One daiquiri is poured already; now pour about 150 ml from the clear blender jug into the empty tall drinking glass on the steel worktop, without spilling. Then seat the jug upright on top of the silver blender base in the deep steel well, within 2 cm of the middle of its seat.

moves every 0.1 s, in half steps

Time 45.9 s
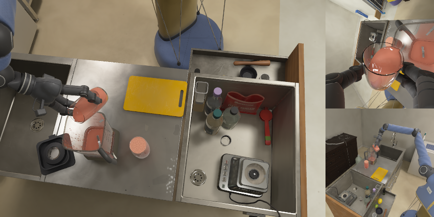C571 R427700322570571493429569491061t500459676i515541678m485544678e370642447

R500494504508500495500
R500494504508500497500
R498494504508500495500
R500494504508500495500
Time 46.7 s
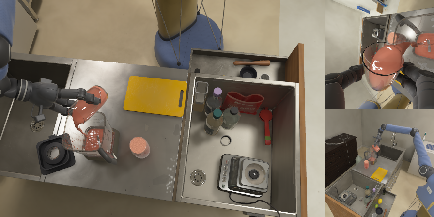C571 R427700322575566502434575499061t500459676i515541678m485544678e374640441

R500494504508500497500
R500494504508500495500
R498494504508500495500
R498494504508500495500
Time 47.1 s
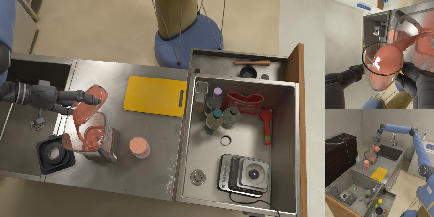C571 R427700322577564506436577504061t500459676i515541678m485544678e376639438

R500494504
hold
hold
R500494504502500500500
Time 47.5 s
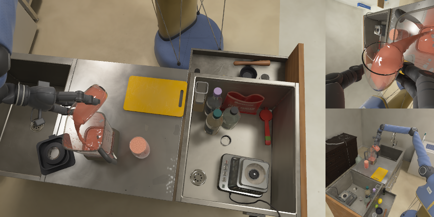C571 R427699322577563507437577505061t500459676i515541678m485544678e377639438

hold
hold
R500496504498500500500
R500496504496500500500
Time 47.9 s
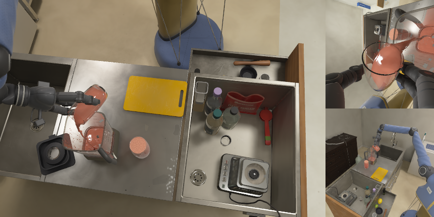C571 R427699321577563507437577505061t500459676i515541678m485544678e377638437

R501494506492500503500
R503496506489500507500
R503496508485500509500e487512509
R503494506483500510500
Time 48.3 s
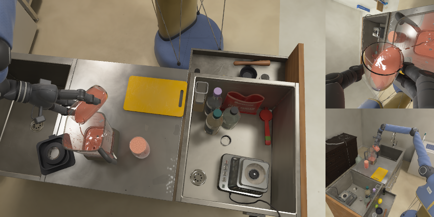C571 R427700322574567502433574499061t500459676i515541678m485544678e374640441

R502496504481500510500
R500496504479500512500
R501496506479500512500
R503494510479500512500
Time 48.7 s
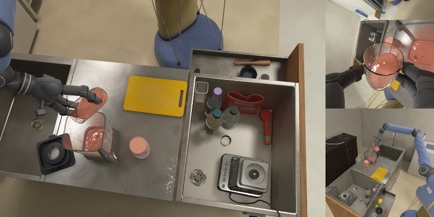C571 R427700322569572491427568488061t500459676i515541678m485544678e369643448

R505496512479500510500
R503494510481500510500
R503496508487500507500
R503496506492500505500
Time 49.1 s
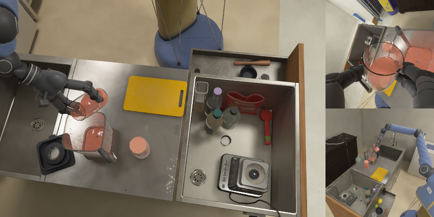C571 R427700323563575481422560480061t500459676i515541678m485544678e365645455

hold
hold
hold
hold
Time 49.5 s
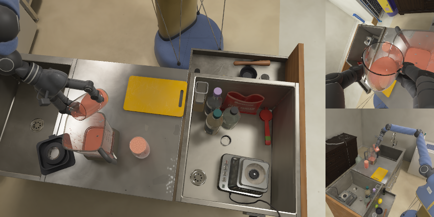C571 R427701323562576481422559479061t500459676i515541678m485544678e365645456

hold
hold
hold
R501494506498500500500
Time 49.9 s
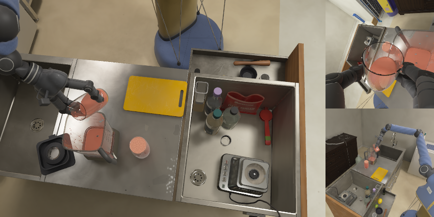C571 R427701323562576481422559479061t500459676i515541678m485544678e365645456

R503494508494500503500
R507494515489500507500
R510494521481500510500
R512492527475500512500
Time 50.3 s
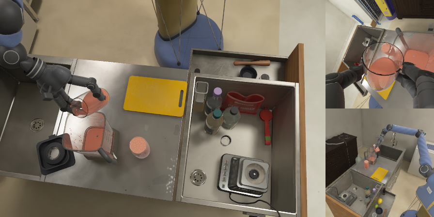C571 R429701325559577474419553474061t500459676i515541678m485544678e362646462

R513492529473500514500
R515494529473500514500e478518550
R513496529473502514500
R509502529473502514500
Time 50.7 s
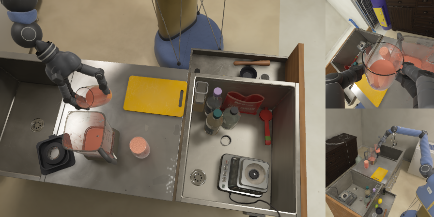C571 R431701330550576458414537465061t500459676i515541678m485544678e358649474

R503514534475504514500
R491536539477510514500
R477556540477516514500
R468572543479518516500
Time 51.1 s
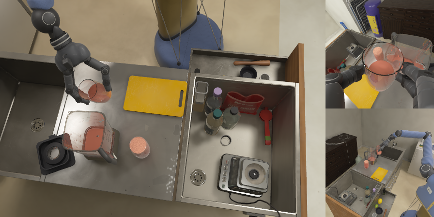C571 R429709336537572441408520466061t500459676i515541678m485544678e354652489

R466578545479520516500
R466582545481522516500
R466584543481520514500e487536551
R473588535485516511500e485544533
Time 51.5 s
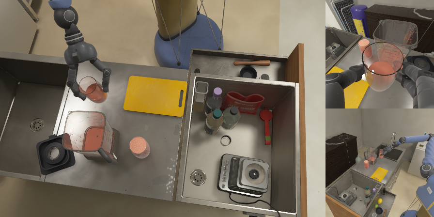C571 R421727345519565426402505479061t500459676i515541678m485544678e352658503

R480588526489512509500e487540515
R489592513495508507500e486544495
R498592504e486544479
R502588500
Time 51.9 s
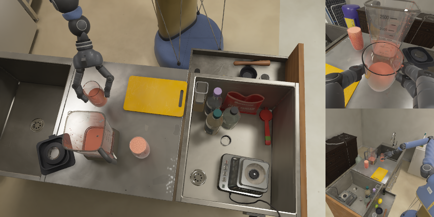C571 R417748348512561422401499485061t500459676i515541678m485544678e349667504

R502576500
R504558502
R502540502
R502526502e495522490
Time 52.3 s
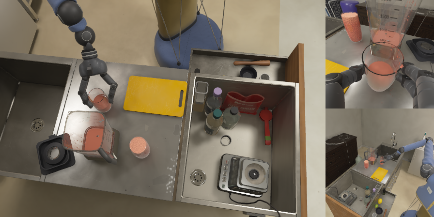C571 R417762348512561422401499485061t500459676i515541678m485544678e347672500

R502518502e495520492
R502510502e499512490
R502504502e499506494
Re500504496
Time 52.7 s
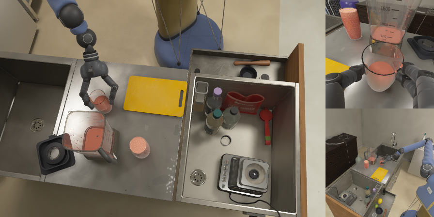C571 R417766348512562422401499485061t500459676i515541678m485544678e347675499

hold
hold
R502500500
R502502498t500524494i500480496m500479496
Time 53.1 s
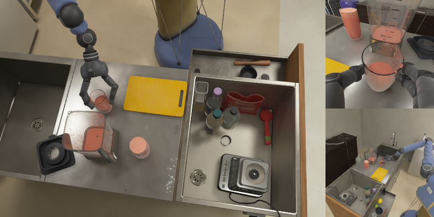C571 R417766348511562422401499485061t500459676i515541678m485544678e347674499

Rt500508498i500493499m500493499
Rt500499500i500501500m500501500
Rt500498500i500502500m500502500
Rt500498500i500503500m500504500
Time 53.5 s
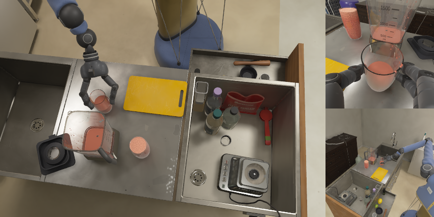C571 R417766348511562422401499485065t500456676i515543678m485545678e347675499

Rt500497500i500504500m500504500
Rt500487500i500512500m500511500
Rt500485500i500514500m500512500
Rm500509500
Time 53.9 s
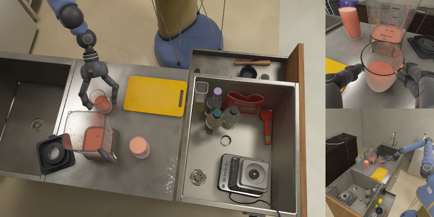C571 R417766348512562422401499485086t500445676i515553678m485555678e347675499

hold
Rt500498501
hold
R502496502498502500500t500497500i500504500m500503500
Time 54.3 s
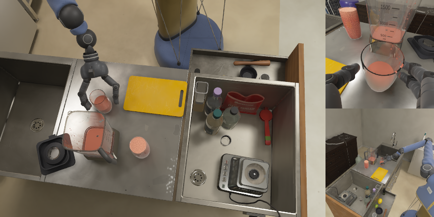C571 R417766348512562422401499485096t500440677i515558678m485558678e347675499

R502492502t500489500i500512500m500512500
R502484502498502500500t500481500i500520500m500519500
R502468504494502499500t500475500i500525500m500525500
R503454506490504499500t500482501i500521500m500521500
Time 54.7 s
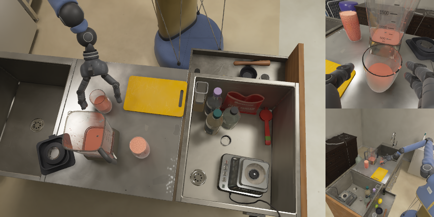C571 R417763348511560420401499486134t500421677i515578679m485578679e347674501

R503442508488506497500m500513499
R502436504486506497500t500495500
R505436493484508497500t500496499i500501500e498516518
R507440483482512498500e496520500
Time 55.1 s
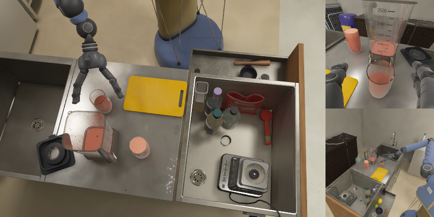C571 R418749348507551414400500491152t500409677i515590678m485590678e347674507

R509442469482514500500e494520478
R512444459480514500500
R514452457482514500500
R513458463484514499500
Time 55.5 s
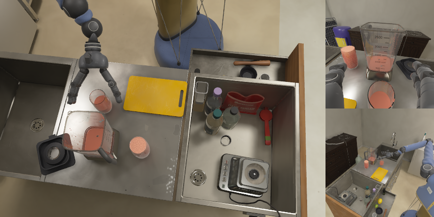C571 R419738340498539408400500502152t500408677i515591678m485591678e346677500

R510470475488510501500
R507482485492506501500
hold
hold
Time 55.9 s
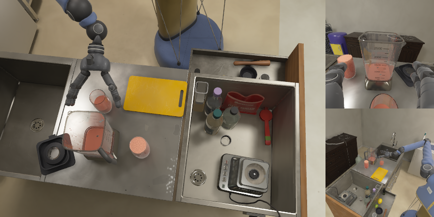C571 R420734336493533406400500507152t500408677i515591678m485591678e346679495

R502496502
hold
hold
R502498496
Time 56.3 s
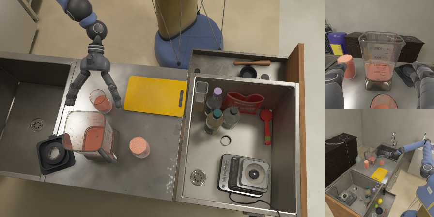C571 R420733336493533406400500507152t500408677i515591678m485591678e346679495

R501500490
R502500478502500500500
R501502464504500500500
R502502454504500500500e502510454
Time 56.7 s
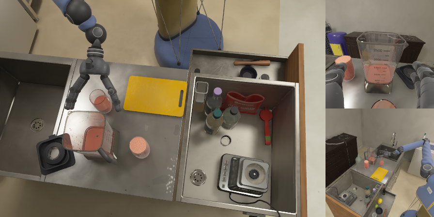C571 R419734331494534406400500507152t500408677i515591678m485591678e346678490

R502504450504500500500
R499502448504500500500
R499502448504500502500
R502502454504500502500
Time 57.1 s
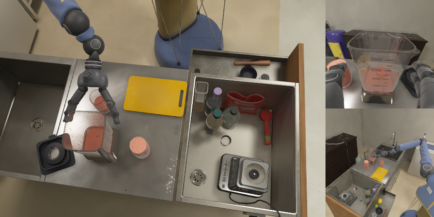C571 R419736320494537407400500507152t500408677i515591678m485591678e347680479

R500502460t500505500i500496500m500495500
R500500474502500500500i500495500
R501498488t500505500m500495500
R502496496t500502501m500498501
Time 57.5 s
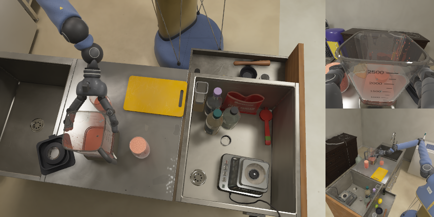C571 R418736313494539408400500506150t500413677i515586679m485585678e348680473

Rt500509503i500494502m500493502
Rt500502501i500499501m500498501
Rt500507501i500494501m500494501
Rt500500498i500499499m500499499
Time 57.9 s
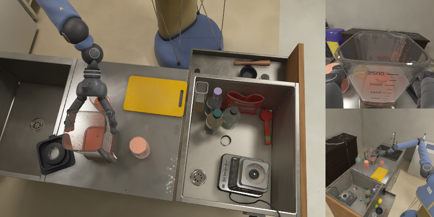C571 R418736313494539408400500507141t500418679i515582680m485581680e348680473

hold
Rt500500498i500499498m500499498
Rt500502499i500498499m500498499
Rt500504499i500497499m500497499
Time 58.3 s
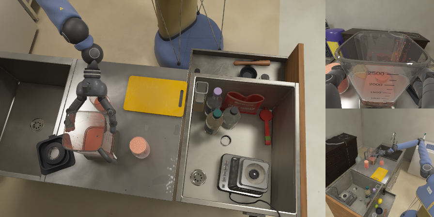C571 R418736313494539408400500507136t500420677i515579678m485578678e348680473

Rt500504500i500495500m500495500
Rt500503500i500495500m500495500
Rt500502500i500500501m500499500
Rt500500501i500498501m500498501
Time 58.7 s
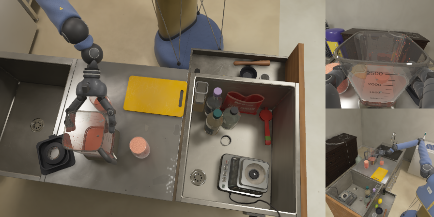C571 R418736313494539408400500507130t500423676i515577678m485575678e348680473

Rt500513502i500487502m500488502
R502496502t500526502i500476502m500477502
Rt500534501i500471502m500471502
hold
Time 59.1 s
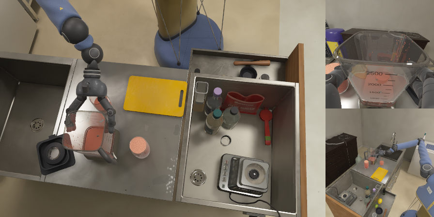C571 R418736313494539408400500507126t500426677i515575678m485573678e348680473

Rt500535501i500471502m500471502
R502494500m500471501
R502492496502500500500
R503490488508500499500
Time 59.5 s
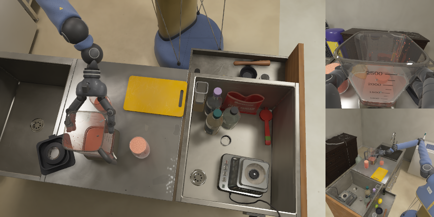C571 R418736312494540408400500507125t500426677i515575678m485573678e348680472

R502486480512500499500e505504471
R500484476514500499500
R500482474516500501500
R500482472516500501500
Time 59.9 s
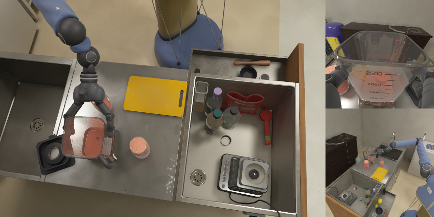C571 R418734307495549413400500506125t500425677i515575678m485573678e350680465

R500482472516500499500
R500480474514502499500
R502474476514502501500
R502456482512500501500
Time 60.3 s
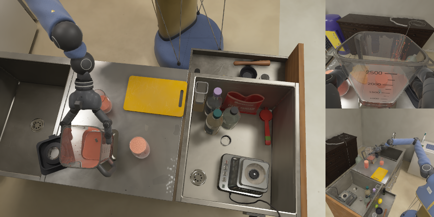C571 R418731301495559420400500507126t500425677i515574678m485573678e353680455

R501436488506500499500e509506471
R500412498502500500500e508510475
R500398504
R502396504
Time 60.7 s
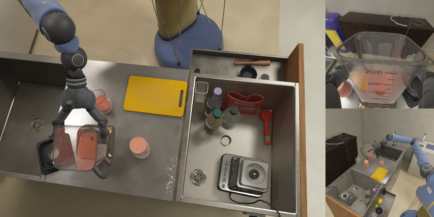C571 R417716299495563422400500506125t500425677i515574678m485572678e355681449

R504400502
R502408502e511506471
R500418504
R500440504e507496487
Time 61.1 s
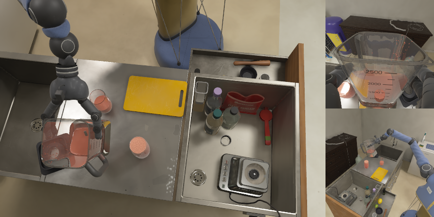C571 R417697299495563422400500506125t500425677i515574678m485572678e358682442

R502464504e504488498
R502482504e500490504
Re497496508
hold
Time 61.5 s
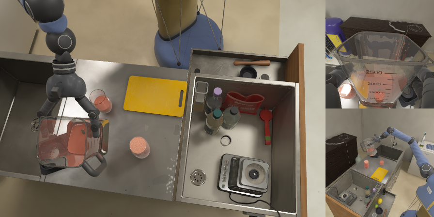C571 R417694299495563422400500506125t500425677i515574678m485572678e358680442

hold
R510490503e499492506
R522490500498496500500e502488502
R546490496500488500500
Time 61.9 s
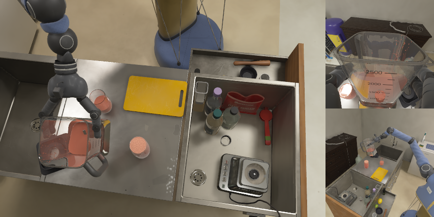C571 R420694299496563422400499505125t500425677i515574678m485572678e359678441

R569488490498482498500
R587490484498478498500
R597488483498476498500
R601486483498474498500
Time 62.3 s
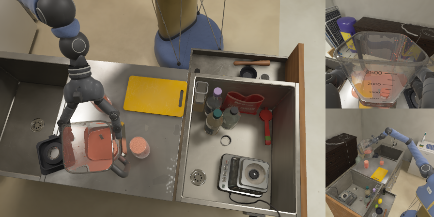C571 R437693294508563422401500490125t500425677i515574678m485572678e363684431

R603486483498474498500
R603486481498474500500
R597486481498476500500
R579488487500480498500
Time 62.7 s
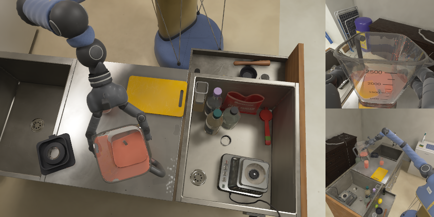C571 R459692289523563425405499470125t500425677i515574678m485572678e374697412

R559486491500486498500e536538459
R550484496498488498500
R548486496498488498500e528518471
R551490491498488498500
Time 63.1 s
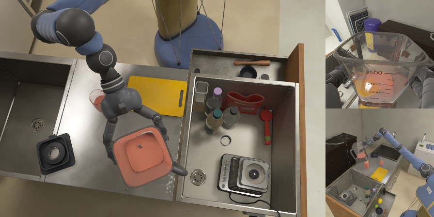C571 R471691287531562428408500460125t500425677i515574678m485572678e383705401

R557492489498488500500
R561492491500488500500
R566494492500490500500
R574500495
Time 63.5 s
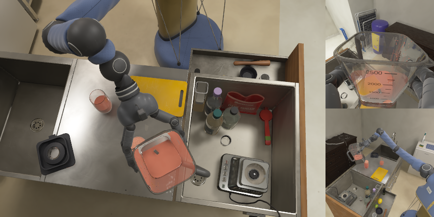C571 R485690283537562431412500452125t500425677i515574678m485572678e393708392

R584504493498502500500e534482471
R588506492498512500500
R591502490496518496500
R592506492496520496500
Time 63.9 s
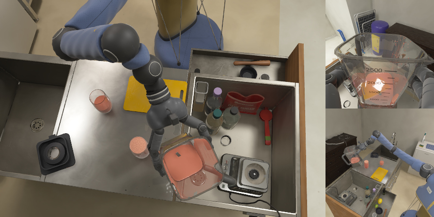C571 R504692279533561428409500459125t500425677i515574678m485572678e406706383

R578512495496522500500
R574508497498520500500e535436483
R576506497498520498500e539434483
R586504492496522496500e554430477
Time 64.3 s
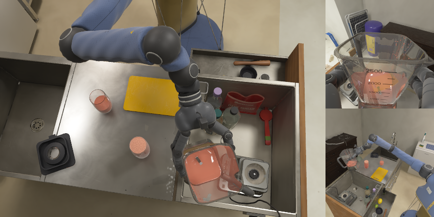C571 R519696276521561423404499472126t500425677i515574678m485572678e415696377

R599502489496524496500e576420471
R599506489496524498500e582418475
R594506492496522498500e590418478
R592506492496524498500e601412483
